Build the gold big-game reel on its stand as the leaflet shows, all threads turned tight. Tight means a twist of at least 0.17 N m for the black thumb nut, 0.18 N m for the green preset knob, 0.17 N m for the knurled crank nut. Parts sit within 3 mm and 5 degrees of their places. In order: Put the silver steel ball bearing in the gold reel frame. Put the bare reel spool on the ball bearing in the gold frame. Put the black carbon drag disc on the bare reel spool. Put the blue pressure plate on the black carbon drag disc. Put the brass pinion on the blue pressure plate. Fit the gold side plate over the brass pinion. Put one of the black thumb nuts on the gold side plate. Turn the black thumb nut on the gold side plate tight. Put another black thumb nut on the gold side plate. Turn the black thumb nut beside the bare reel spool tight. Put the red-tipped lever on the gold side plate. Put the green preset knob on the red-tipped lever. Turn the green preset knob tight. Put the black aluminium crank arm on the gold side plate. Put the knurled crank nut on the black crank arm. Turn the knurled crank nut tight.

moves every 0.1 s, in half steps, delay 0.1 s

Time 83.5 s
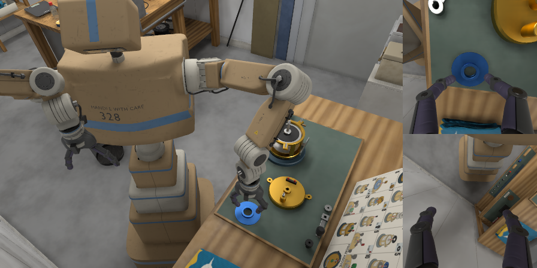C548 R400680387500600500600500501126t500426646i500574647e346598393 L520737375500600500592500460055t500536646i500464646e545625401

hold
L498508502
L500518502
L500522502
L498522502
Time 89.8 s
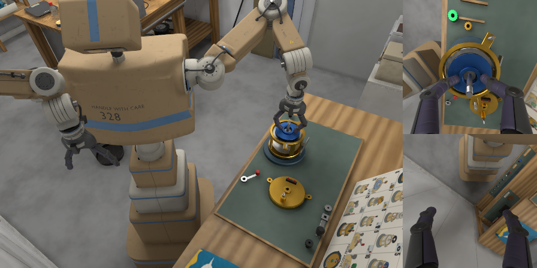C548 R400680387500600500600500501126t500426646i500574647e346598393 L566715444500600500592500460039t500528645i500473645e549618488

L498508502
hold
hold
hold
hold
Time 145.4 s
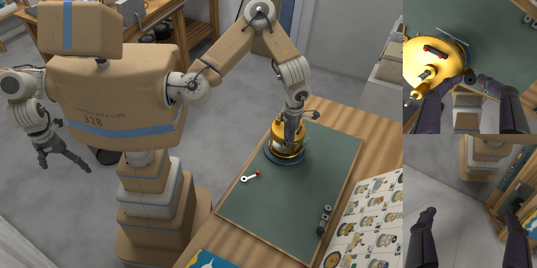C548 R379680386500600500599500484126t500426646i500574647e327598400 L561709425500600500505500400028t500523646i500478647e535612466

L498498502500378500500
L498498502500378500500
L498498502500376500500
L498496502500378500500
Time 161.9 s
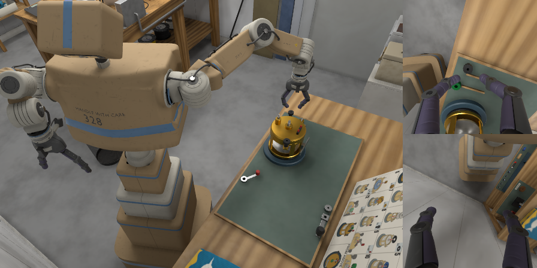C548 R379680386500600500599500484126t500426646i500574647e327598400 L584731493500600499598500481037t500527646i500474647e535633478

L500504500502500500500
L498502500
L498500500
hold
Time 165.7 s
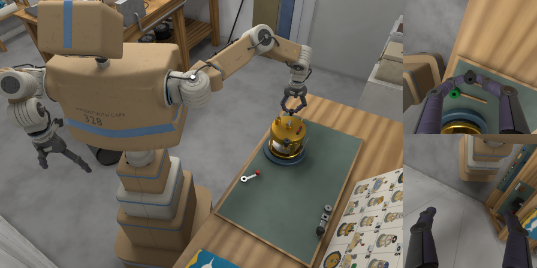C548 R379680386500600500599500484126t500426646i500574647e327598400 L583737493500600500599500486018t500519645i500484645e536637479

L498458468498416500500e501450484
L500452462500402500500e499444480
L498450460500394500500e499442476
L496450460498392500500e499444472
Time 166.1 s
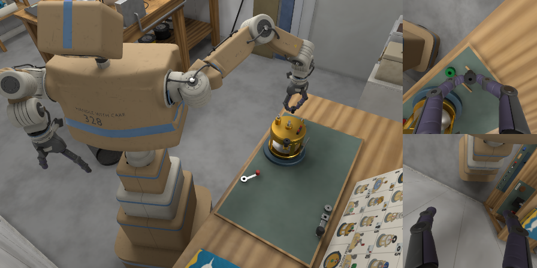C548 R379680386500600500599500484126t500426646i500574647e327598400 L583728487500600500592500539018t500519645i500484645e535626476

L496450460498392500500e497448470
L498450462498392500500e498450468
L498452462498392500500e498452466
L498452462498392500500e498454462
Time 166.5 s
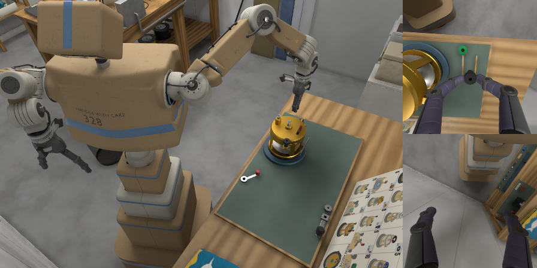C548 R379680386500600500599500484126t500426646i500574647e327598400 L582718478500600500540500592018t500519645i500484645e534615470

L498450460498390500500e496454458
L498452462498390500500e496458456
L498456462498390500500e496462458
L498462462498392502500e498470460
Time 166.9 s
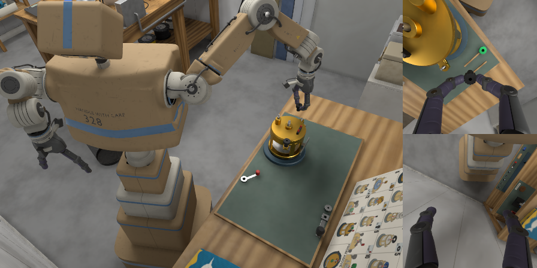C548 R379680386500600500599500484126t500426646i500574647e327598400 L582709470501600500465500594018t500519645i500484645e533605461

L498468460498392500500e498474464
L498476460498392500500e498480468
L498482466498402500500e499486476
L497486472498414500500e501490482
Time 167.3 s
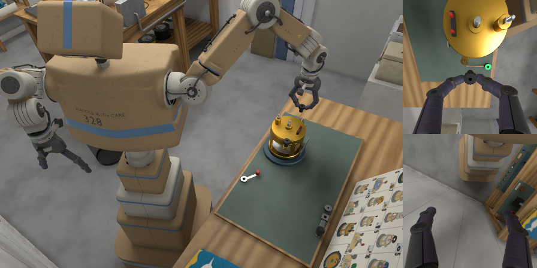C548 R379680386500600500599500484126t500426646i500574647e327598400 L582703462500600500410500544018t500519645i500484645e532599453

L499496480498438500500e502498492
L498506490498462500500
L498510496498482500500
L498508500
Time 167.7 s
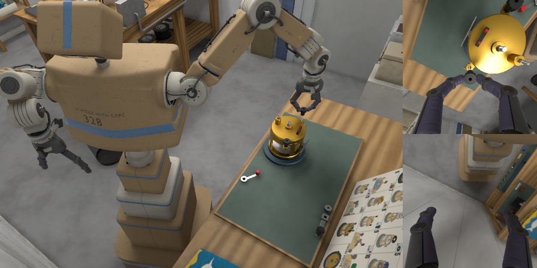C548 R379680386500600500599500484126t500426646i500574647e327598400 L582702457500600500400500499018t500519645i500484645e532598451

L498506502
L498502502500500500500
L498500502
L498500502
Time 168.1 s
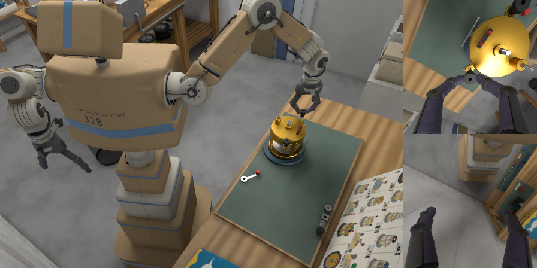C548 R379680386500600500599500484126t500426646i500574647e327598400 L582704457500600499400500496018t500519645i500484645e533599452

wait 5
L498498504
hold
hold
hold
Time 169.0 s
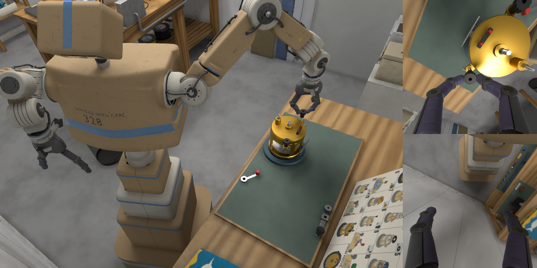C548 R379680386500600500599500484126t500426646i500574647e327598400 L582705457500600499400500496018t500519645i500484645e533599452

hold
L500500504502500500500
L500502504
L500504504
L498506504
L498508502
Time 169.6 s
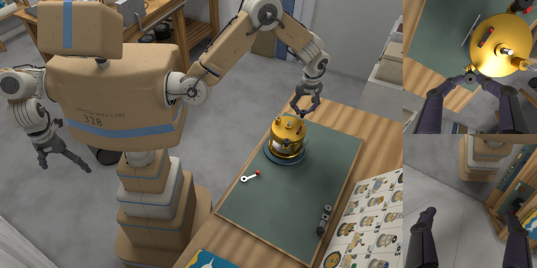C548 R379680386500600500599500484126t500426646i500574647e327598400 L582705457500600500400500496018t500519645i500484645e534600452

L498508502
L498508502
L498508502
L498506502
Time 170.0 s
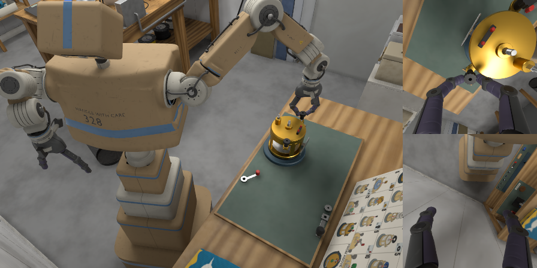C548 R379680386500600500599500484126t500426646i500574647e327598400 L582708457500600500400500496018t500519645i500484645e535601452

L498504502
hold
hold
hold
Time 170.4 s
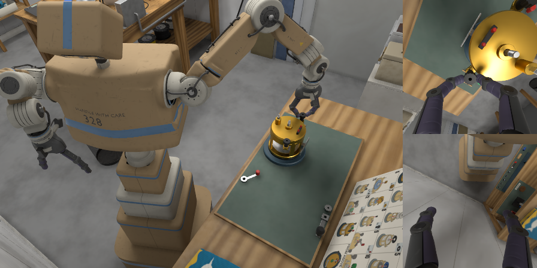C548 R379680385500600500599500484126t500426646i500574647e327598400 L582709457500600500400500497018t500519645i500484646e535602452

L500498506500526500500t500481492i500527487
L500498504500556500500i500528486
L500498504500588500500t500480491i500529486
L500498504500608500500
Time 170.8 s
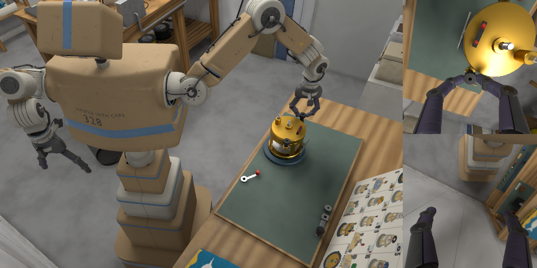C548 R379680385500600500599500484126t500426646i500574647e327598400 L582709457500600500402500522018t500518645i500484645e535601451

L500498504500620500500e512498465
L500498502500624498500
L500498502500622498500
L500498502500624500500
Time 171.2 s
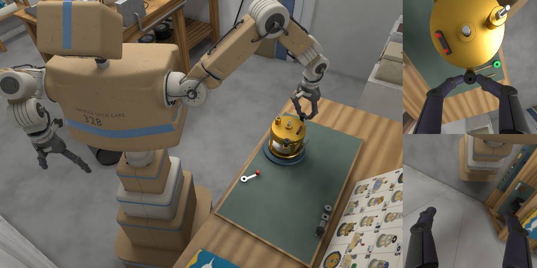C548 R379680385500600500599500484126t500426646i500574647e327598400 L582709456500600500451500587018t500518645i500484646e537601445

L500498502500622500500
L500498502500624500500e514508463
L498498502500626500500
L498498502500626500500
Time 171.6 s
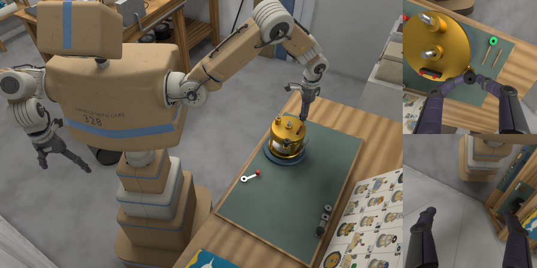C548 R379680386500600500599500484126t500426646i500574647e327598400 L582709456500600500533500595018t500518645i500483646e539601439

L498498502500626498500
L498498502500622498500
L498498502500624500500
L498498504500624500500e515520469
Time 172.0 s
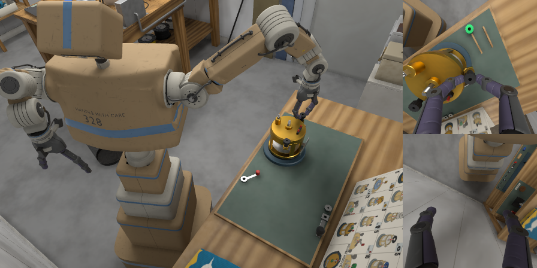C548 R379680386500600500599500484126t500426646i500574647e327598400 L582709456500600500593500535018t500518645i500483646e541603432

L496498504500622500500
L496498504500622500500
L498498504500622500500
L496498504500620500500
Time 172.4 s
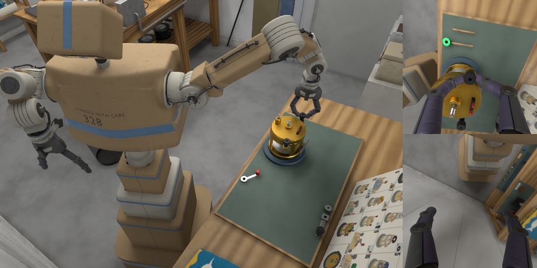C548 R379680385500600500599500484126t500426646i500574647e327598400 L582709456500600500588500452018t500518645i500483646e544607426

L496498504498624500500
L498498506498624500500
L498498506500622500500
L498498506500622500500
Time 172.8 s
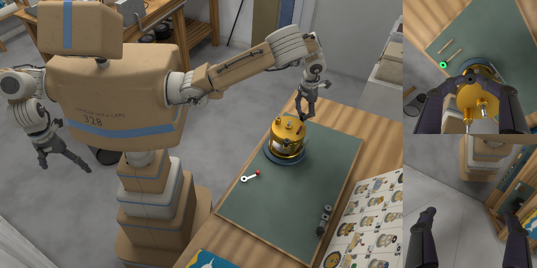C548 R379680386500600500599500484126t500426646i500574647e327598400 L582709456500600500520500402018t500518645i500484646e546611423

L498498506500620500500
L498498506500616500500t500485494i500522490
L500498506500602500500t500495498i500508497e511528488
L500498504500572500500t500501500i500499500
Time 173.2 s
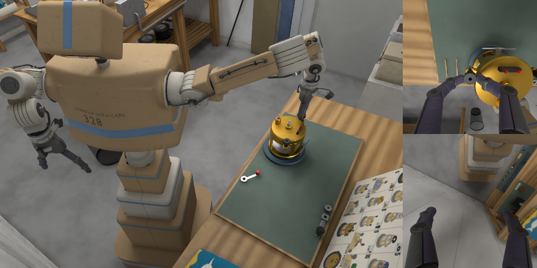C548 R379680385500600500599500484126t500426646i500574647e327598400 L582709457500600500441500419018t500519645i500484646e548616419

L498498504498518500500t500503500i500497500
L498498502498464500500i500497500
L500498502500418500500
L500496500500392500500
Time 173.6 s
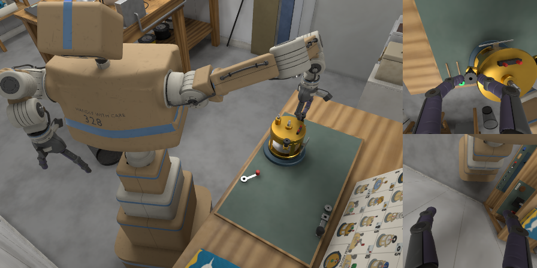C548 R379680386500600500599500484126t500426646i500574647e326598401 L582709457500600500439500421024t500522645i500481646e549617419

L500496500500380500500
L498498500500376500500
L498498502500378500500t500499500i500498500
L498498502500378500500t500500501
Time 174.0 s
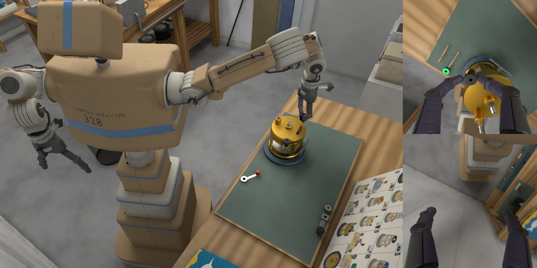C548 R379680386500600500599500484126t500426646i500574647e327598401 L582709457500600500518500402025t500522645i500480646e547612422

L498496502500378500500t500501501i500497501e491482514
L498496502500378500500
L500496502500378500500
L498498502500380500500
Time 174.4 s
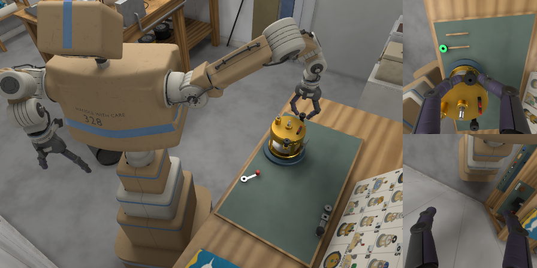C548 R379680385500600500599500484126t500426646i500574647e327598400 L582709457500600500586500449029t500523646i500478647e545608426

L498498502500380500500
L498498502500380500500
L498496502500380500500
L500496502500380500500
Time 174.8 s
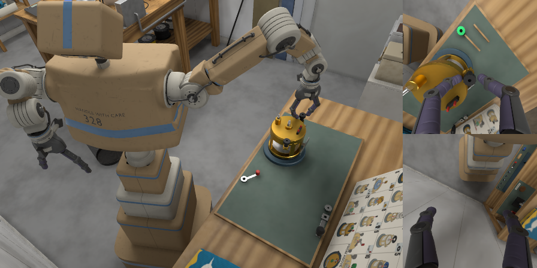C548 R379680386500600500599500484126t500426646i500574647e327598400 L582709457500600500595500531029t500523646i500477647e542604431

L500496502500380500500
L498498502500378500500e493494522
L498498502500380500500
L498498502500380502500
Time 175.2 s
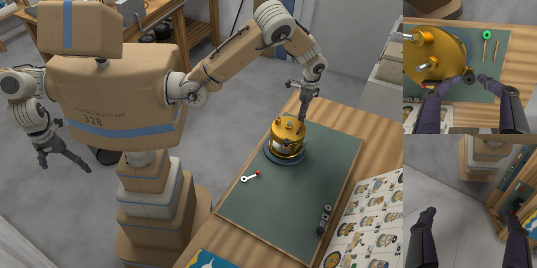C548 R379680386500600500599500484126t500426646i500574647e327598400 L582709457500600500539500592029t500523646i500477647e539601437

L498496502500378500500
L498496502500380500500
L498496502500380500500
L500498502500380500500e495504528
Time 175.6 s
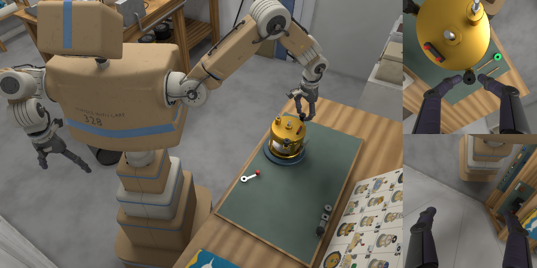C548 R379680386500600500599500484126t500426646i500574647e327598400 L582709457500600500457500590029t500523646i500477647e537600443

L500498502500378500500
L498498502500382500500t500495500i500505500
L498496502500398500500t500495499i500508498
L498496502500422498500t500496500i500505500
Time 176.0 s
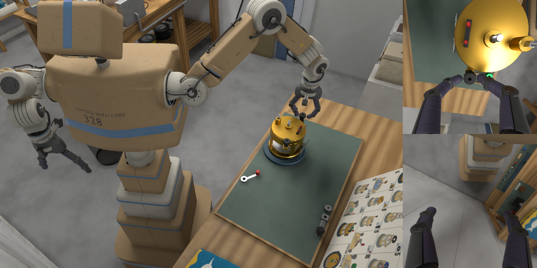C548 R379680386500600500599500484126t500426646i500574647e327598400 L582709457500600500404500528025t500521646i500479647e536601450

L498496502500458498500t500493498i500510497
L498498502t500485494i500521491
Lt500479490i500530485
Lt500481491i500526487
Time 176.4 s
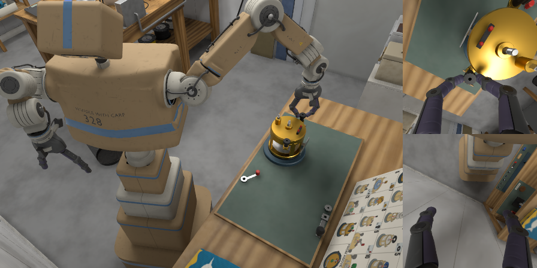C548 R379680386500600500599500484126t500426646i500574647e327598400 L582709457500600500400500502019t500518646i500483646e535601453

L498496502500504500500t500481492i500527488
L498496502500526500500t500480492i500528487e505498484
L500496502500554500500t500480491i500529486
L500496502500586500500
